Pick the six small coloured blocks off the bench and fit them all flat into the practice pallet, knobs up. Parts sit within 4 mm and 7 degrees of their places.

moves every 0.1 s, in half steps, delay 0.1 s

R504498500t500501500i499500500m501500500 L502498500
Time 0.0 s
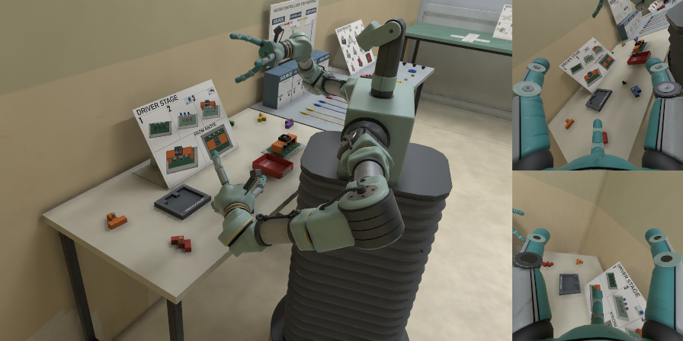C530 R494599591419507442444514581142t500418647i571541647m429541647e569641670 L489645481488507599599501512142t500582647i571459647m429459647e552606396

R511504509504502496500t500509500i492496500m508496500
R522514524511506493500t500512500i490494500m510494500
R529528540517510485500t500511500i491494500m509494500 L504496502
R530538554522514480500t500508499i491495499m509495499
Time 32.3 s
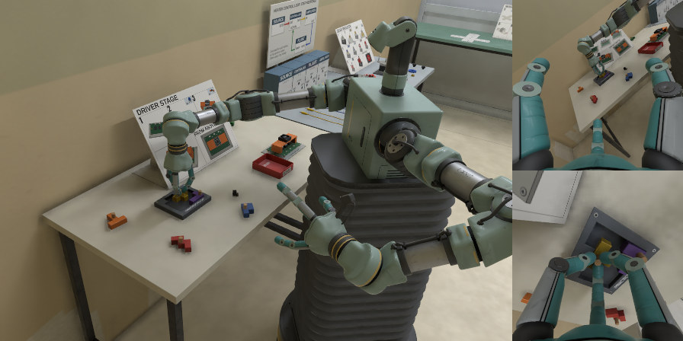C530 R444701554500600500581500442007t500488646i510506646m490506646e501640595 L528645451449507586586501551142t500582647i571459647m429459647e620606398

R502496502t500504498i494497497m506497497
R502494502t500501499i498499499m502499499
R504492502t500499500i501500500m499500500
R504488502t500498500i502501500m498501500
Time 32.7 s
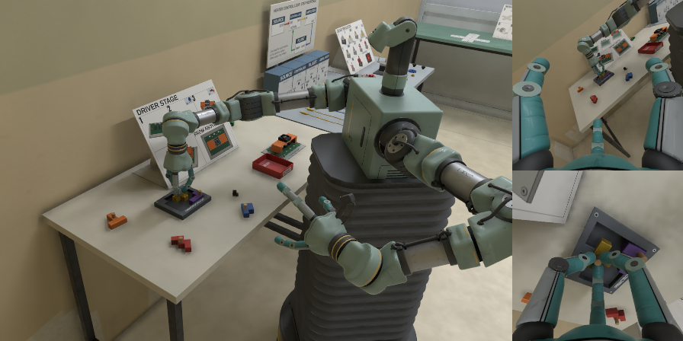C530 R444701554500600500581500442008t500488646i511506646m490506646e501640595 L528645451449507586586501551142t500582647i571459647m429459647e620606398

R504480502t500497500i503502500m497502500
R504470506t500496500i504502500m496502500
R516456525500502500500t500491500i507504500m493504500
R530448550500504500500m493504500
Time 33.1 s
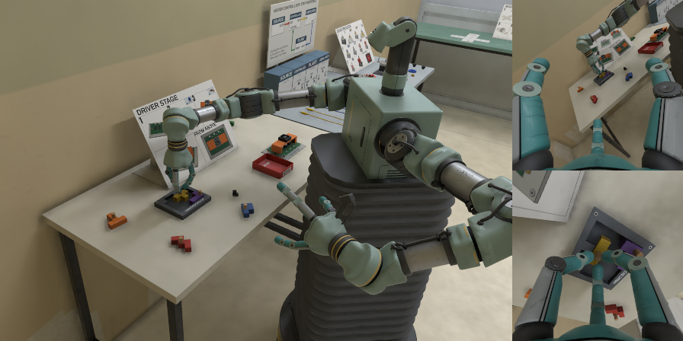C530 R444697554500600500581500442016t500484646i514508646m486508646e501638596 L528645451449507586586501551142t500582647i571459647m429459647e620606398

R548456580500510500500i505503500
R559470599500514500500
R566486609500520500500
R568494609500524500500
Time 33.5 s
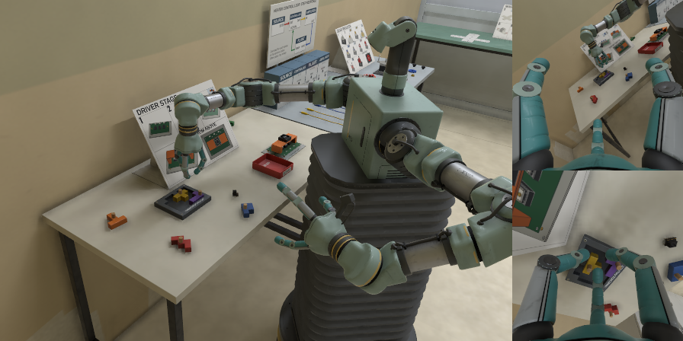C530 R453690569500600501577501437029t500477646i520511646m480512646e503636614 L528644451449507586586501551142t500582647i571459647m429459647e620606398

R568498609502526500500
R568498609502526500500e556516607
R566498611500528502500
R566500611500528502500
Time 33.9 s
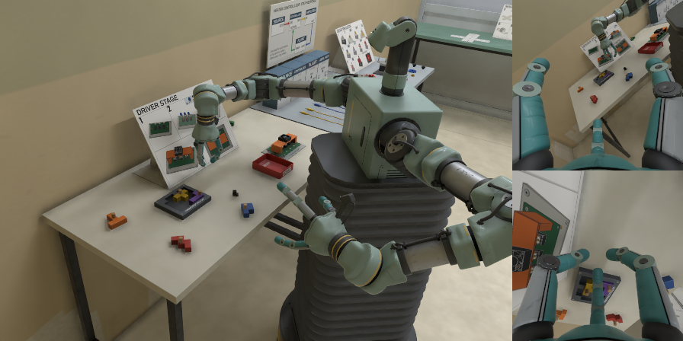C530 R465690589498600501566502425030t500477646i520512646m480512646e512638637 L528645451449507586586501551142t500582647i571459647m429459647e620606398

R566498611500528500500
R566496609500526500500
R566498609500526500500
R566498609500526502500
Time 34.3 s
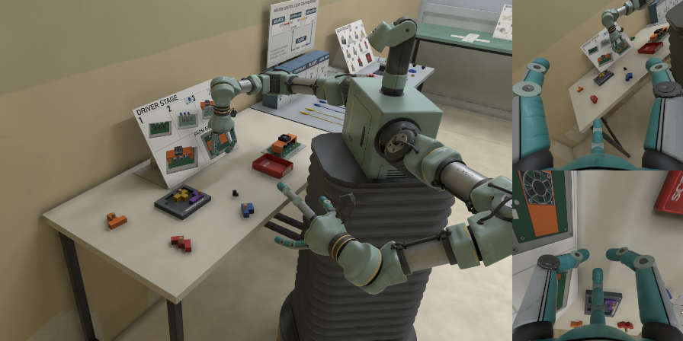C530 R477690609497600502551503414030t500477646i520512646m480512646e526639656 L528644451449507586586501551142t500582647i571459647m429459647e620606398

R566498611500528502500
R566498611500528502500
R566498611500528502500
R566498609500526502500
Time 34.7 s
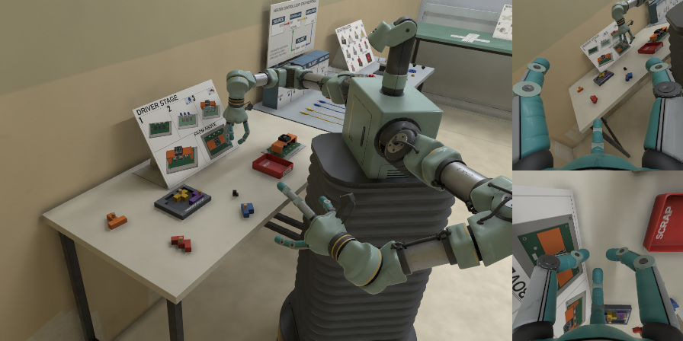C530 R488690630496600502535503406030t500477646i520512646m480512646e544637671 L528644451449507586586501551142t500582647i571459647m429459647e620606398

R568498609500526502500
R566498609500526502500
R566498609500528502500
R562496611500528502500
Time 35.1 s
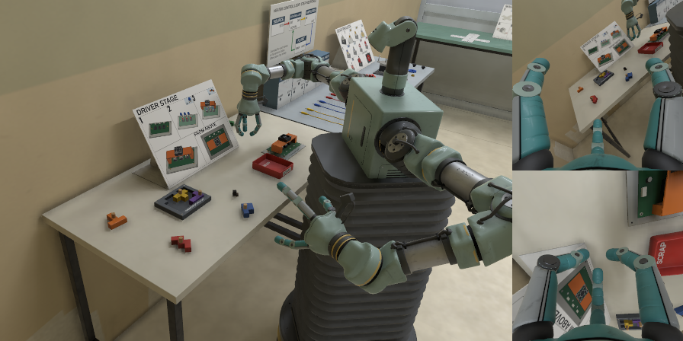C530 R500690650495600503519503402030t500477646i520512646m480512646e564631681 L528644451449507586586501551142t500582647i571459647m429459647e619606397

R549496614500528502500
R531496619500526502500
R501498618500526502500
R471498616500528502500
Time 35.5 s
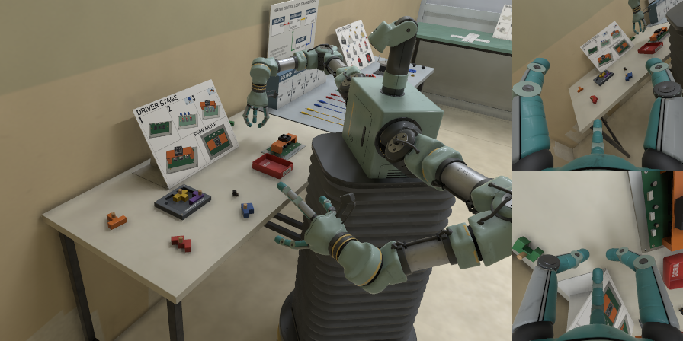C530 R508689672494600503501503400030t500477646i520512646m480512646e579621684 L528644451449507586586501551142t500582647i571459647m429459647e619606397

R438498604500528504500
R417498592500526504500
R406502579500524504500
R402504573500522502500
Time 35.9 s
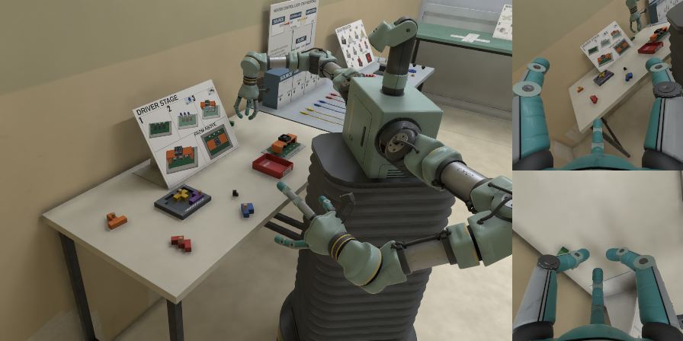C530 R496690691493600503484502401030t500477646i520512646m480512646e573625683 L528644451449507586586501551142t500582647i571459647m429459647e619607397

R409510563502518502500
R422516552
R447524534504506500500
R469524518
